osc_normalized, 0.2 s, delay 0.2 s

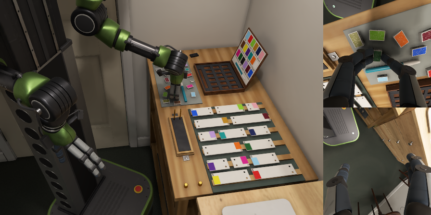R 179 -233 1044, 36 -4 -93, 93 -9 36, 126, tips 0 -75 146, 12 74 147, -12 74 147. L 259 338 843, 0 0 -100, -19 98 0, 15, tips 0 17 146, 12 -16 147, -12 -16 147. Base. Camera 536 -556 1708, -25 65 -71, 93 38 2

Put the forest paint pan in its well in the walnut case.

[0.000, 0.000, 0.000, 0.000, 0.000, 0.000, -1.00, 0.000, 0.000, 0.000, 0.000, 0.000, 0.000, 0.000, 0.000, 0.000, 0.025, 0.060, 0.043, 0.000, -0.001, 0.014, 1.00, 0.000, 0.000, 0.000, 0.000, 0.000, 0.000, 0.000, 0.000, 0.000, 0.000, 0.000, 0.000]
